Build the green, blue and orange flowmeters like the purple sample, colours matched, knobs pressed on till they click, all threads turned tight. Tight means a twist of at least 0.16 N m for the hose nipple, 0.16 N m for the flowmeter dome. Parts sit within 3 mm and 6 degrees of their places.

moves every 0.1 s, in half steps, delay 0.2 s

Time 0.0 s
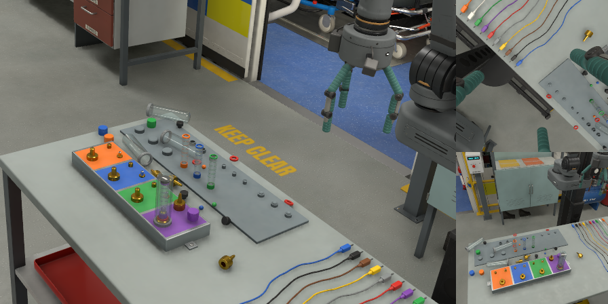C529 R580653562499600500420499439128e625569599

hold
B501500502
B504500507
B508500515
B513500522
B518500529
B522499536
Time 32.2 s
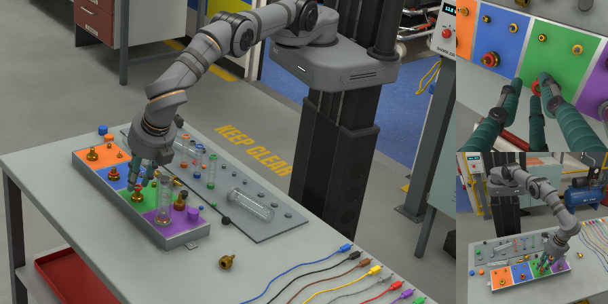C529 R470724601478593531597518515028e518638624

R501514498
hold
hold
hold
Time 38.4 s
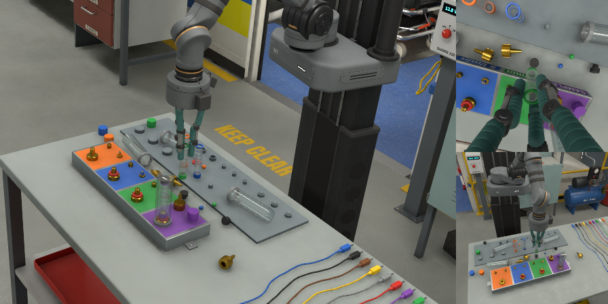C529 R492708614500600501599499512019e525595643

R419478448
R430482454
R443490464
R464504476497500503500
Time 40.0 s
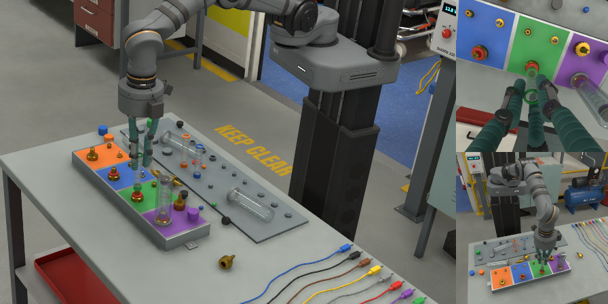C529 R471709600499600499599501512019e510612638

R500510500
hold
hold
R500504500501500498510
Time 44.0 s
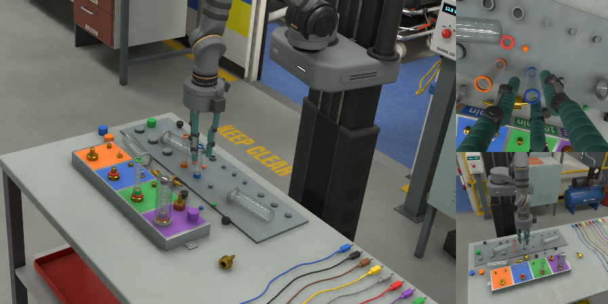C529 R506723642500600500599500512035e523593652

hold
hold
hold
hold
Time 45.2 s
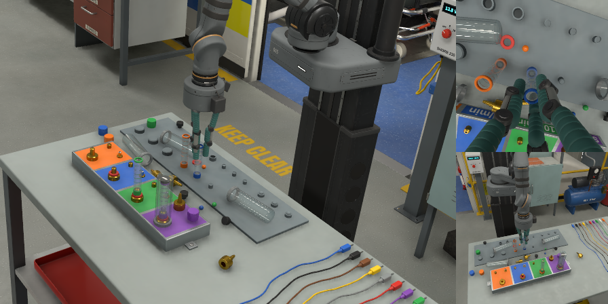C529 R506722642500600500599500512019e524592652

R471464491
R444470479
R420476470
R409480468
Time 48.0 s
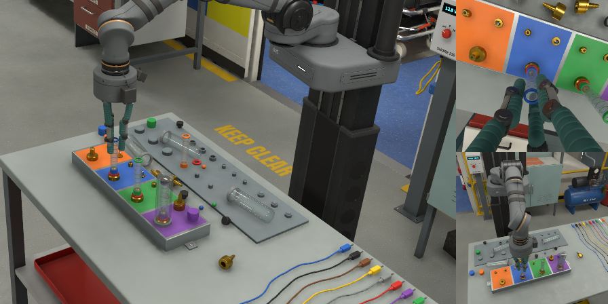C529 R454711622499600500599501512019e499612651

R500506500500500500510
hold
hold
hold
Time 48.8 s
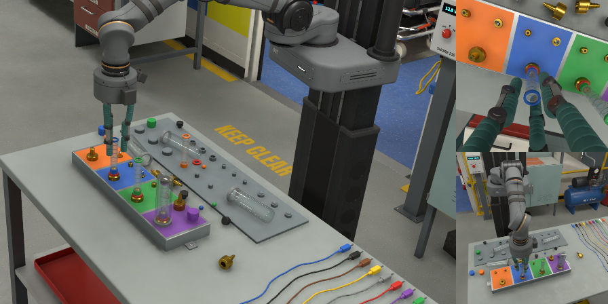C529 R454711622499600500599501512029e500612651

R511436500501500498497
R530464494
R554500488
R573528483
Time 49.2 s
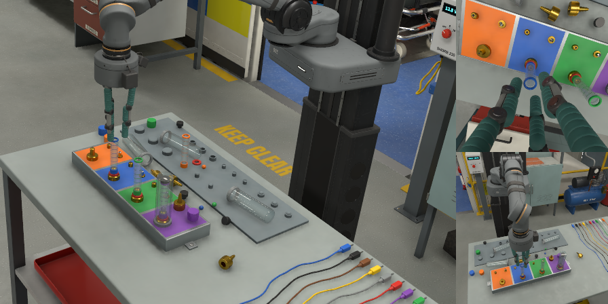C529 R456699622500600500599501512028e503604652

R587544479
R593550480
R593550480
R595552480
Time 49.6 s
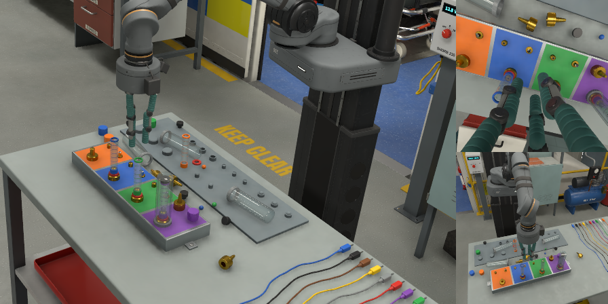C529 R473706618500600500599500512026e514599647

R593552480
R591550479
R593552480
R593552480
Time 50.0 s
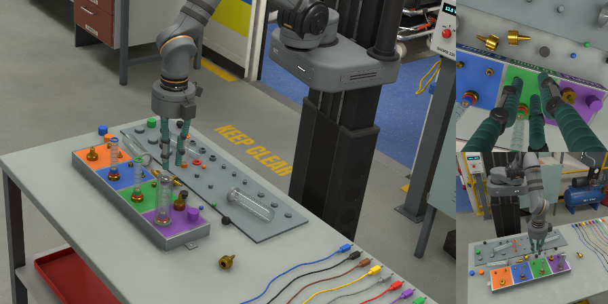C529 R493717613500600500599500512026e524600639

R586548481e550524463
R568536485e542518473
R548524491
R521512495
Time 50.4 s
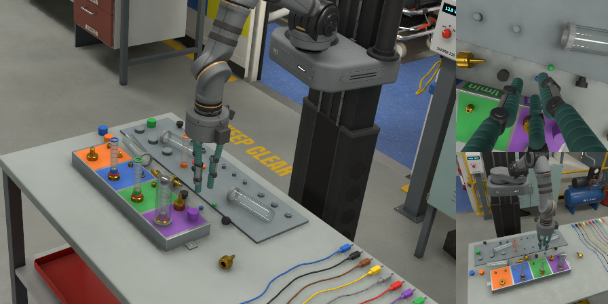C529 R513729609500600500599500512026e534604631

R504504500
hold
hold
R501514498
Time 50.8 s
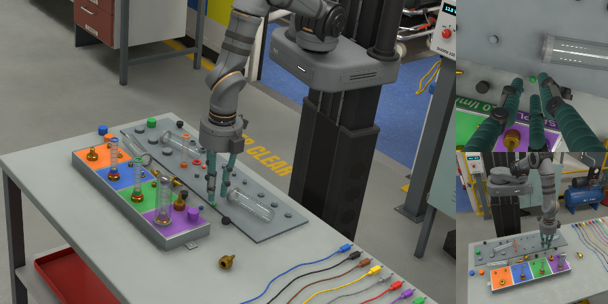C529 R517731609500600500599500512026e535605630

R501528498
R501532498
R500530500
R500520500
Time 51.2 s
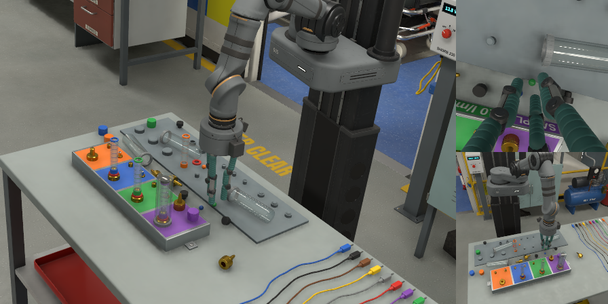C529 R518735608500600500599500512026e534609628

R500508500
hold
R500500500500500500483
hold
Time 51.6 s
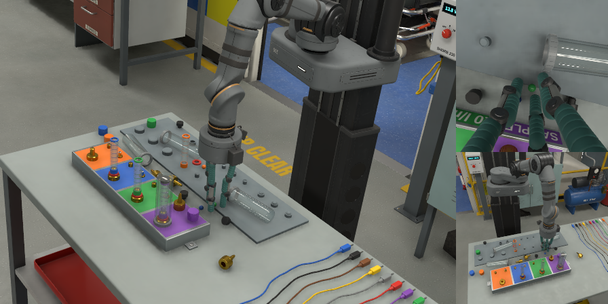C529 R518738608500600500599500512026e533611628

hold
hold
hold
R500500500500500500497
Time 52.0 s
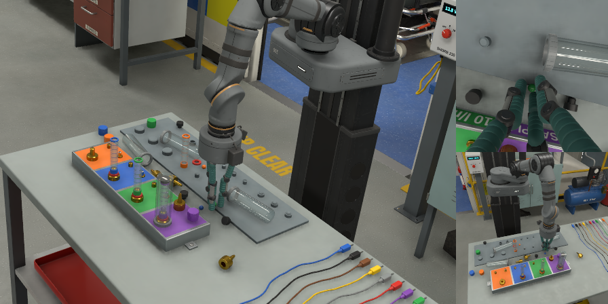C529 R518738608500600500599500512011e533611628

hold
hold
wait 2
R500482500
R496462500
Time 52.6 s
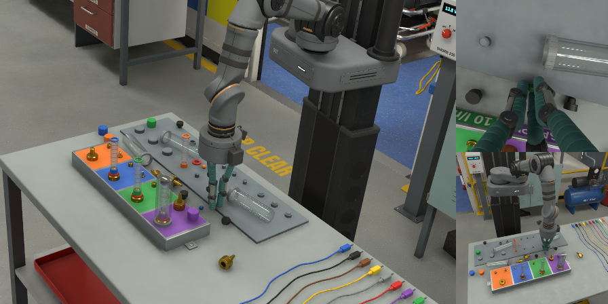C529 R518738608500600500599500512010e533611628

R482442497
R463432495
R442434491
R426442487
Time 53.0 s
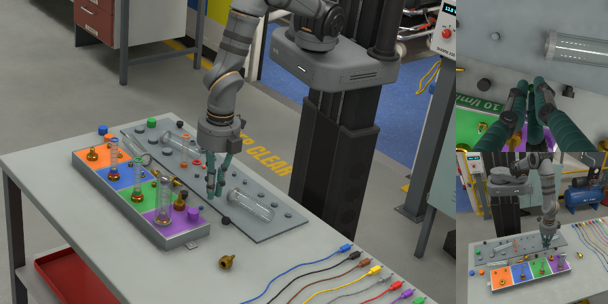C529 R514727608500600500599500512010e534603631

R418446486
R418446486
R420446487
R420446487
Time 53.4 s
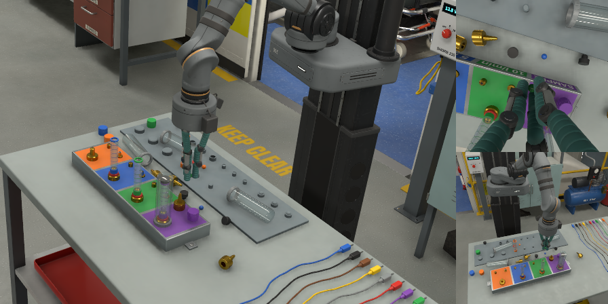C529 R496714605500600500599500512010e526600636

R418446486
R420448487
R434460488
R448474491499500502500
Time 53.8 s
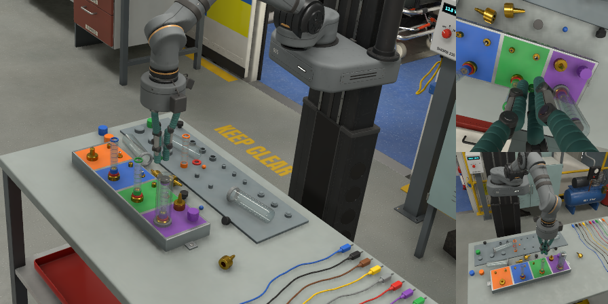C529 R479702602500600500599500512010e517603639

R468496494
R484512496
R495512496
hold
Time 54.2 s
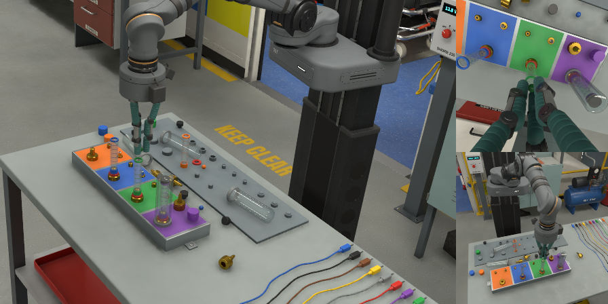C529 R471699600500600500599500512010e512608639

R500500500
hold
R500502500
R500506500
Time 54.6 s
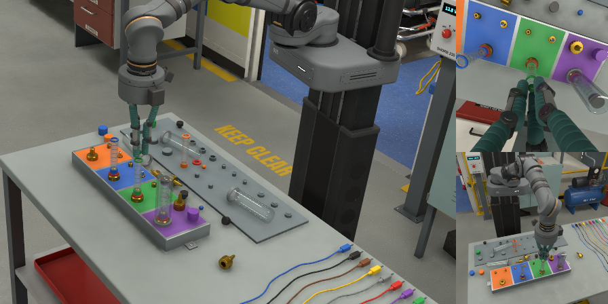C529 R471700600500600500599500512010e512609639

R500512500
R498514499
R498514499
R500508500499500502500
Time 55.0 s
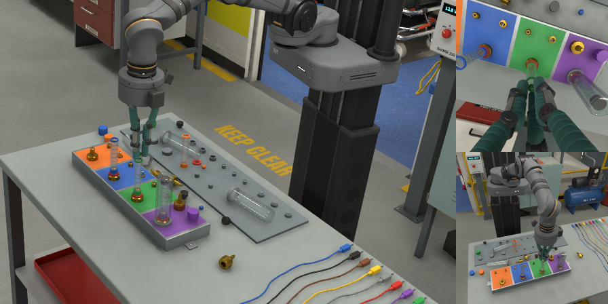C529 R471702600500600500599500512010e511610639

hold
hold
hold
R498500499500500500510
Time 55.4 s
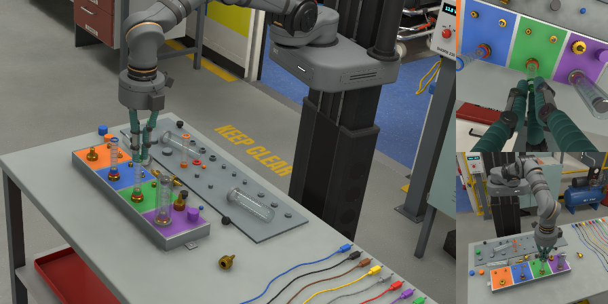C529 R471703600499600500599501512010e512609639

hold
hold
hold
R502498501
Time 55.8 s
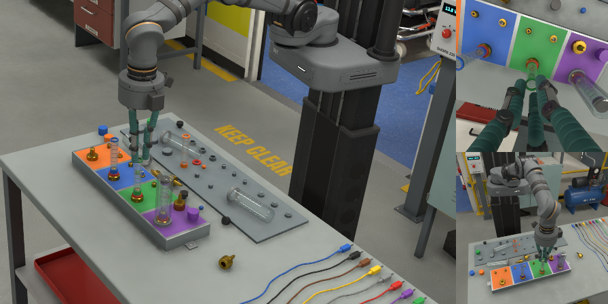C529 R471703600499600500599501512021e512610639

R504486501501502498500
R508476501501504498506
R524484505501506498500
R547504507500510500500
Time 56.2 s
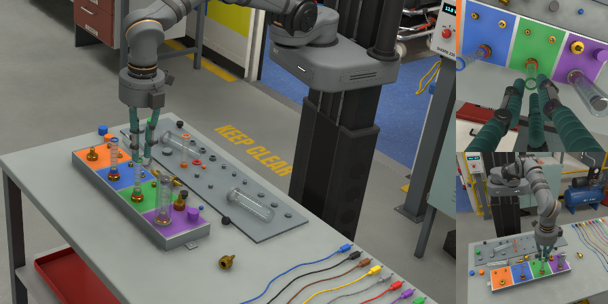C529 R471700600500600500599500511021e512608639

R571522510500514500500
R587534514500516500500e557470490
R594540516502518501500
R594544516502518501500
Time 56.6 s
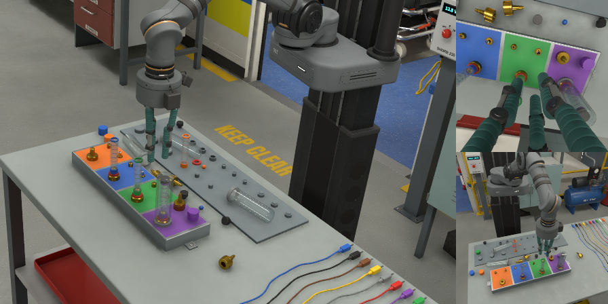C529 R485704603500600499600500501027e522601638

R584554515501518498500
R572568512501518498500
R554582510502518501500
R538586506502516501500
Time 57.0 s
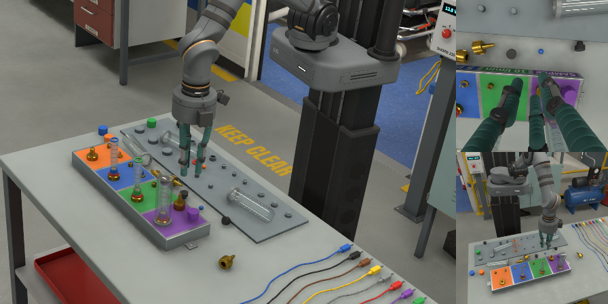C529 R504717606500600500599500487027e531600635

R520570503500512500500
R507548503
R502524501498502499500
R500506500
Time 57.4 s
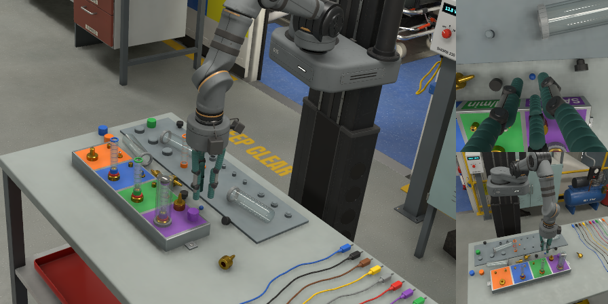C529 R510732607500600500598500478027e531609630

hold
hold
R500514500
R501528498
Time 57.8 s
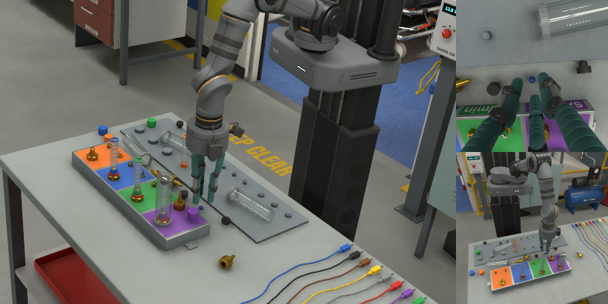C529 R510733607500600500597500478027e531609630

R499532497
R498526499
R500516500
R500508500
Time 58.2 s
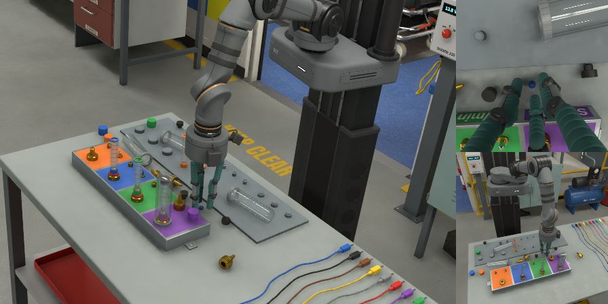C529 R510739607500600500597500478027e529614629

hold
hold
R500500500500500500482
hold
hold
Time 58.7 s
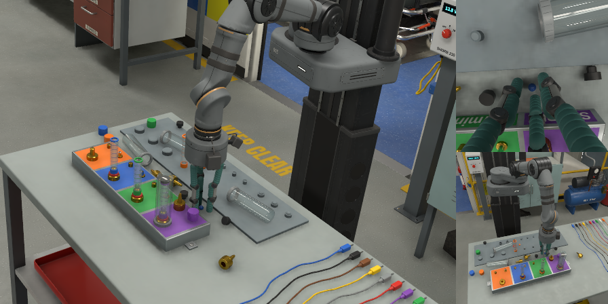C529 R509740607500600500597500478027e529615628

hold
hold
hold
hold
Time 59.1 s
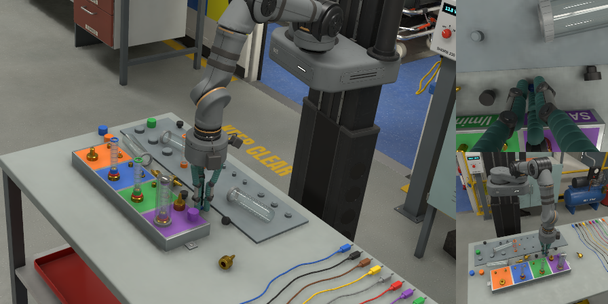C529 R510740607500600500597500478011e529615628

hold
R498478499
R493454502
R476438508
R454432515
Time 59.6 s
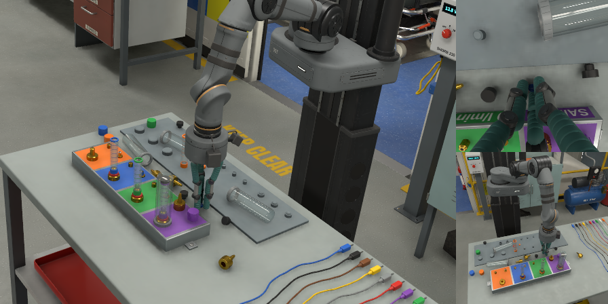C529 R509735607500600499597500478011e530611630

R428434520
R414442525
R408446527
R408446527
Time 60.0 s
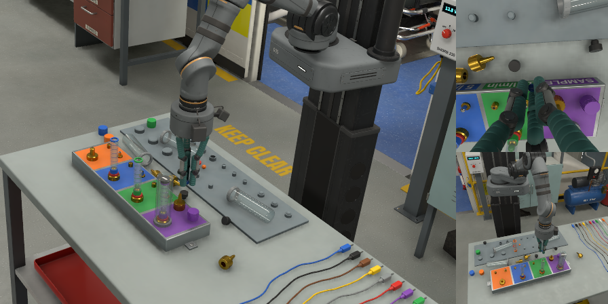C529 R494721611500600500597500478011e524603638

R409446526
R409446526
R409446526
R409448526
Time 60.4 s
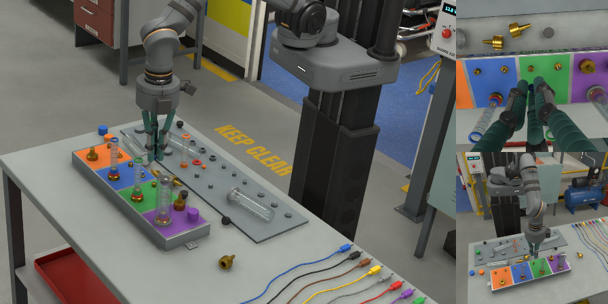C529 R474708616500600500597500478011e513601646

R421456523
R433466519
R460492510
R480512503
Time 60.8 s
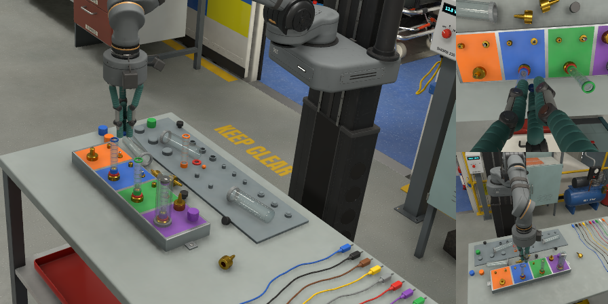C529 R457698621500600500597500478011e503605652

R494514500
hold
hold
hold
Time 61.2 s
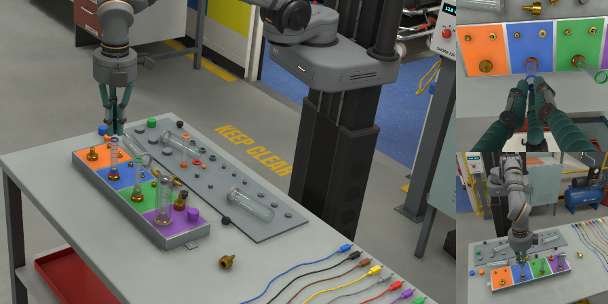C529 R454700622500600500597500478011e501607652

R500506500499500502500
R500512500
R500512500
R500512500
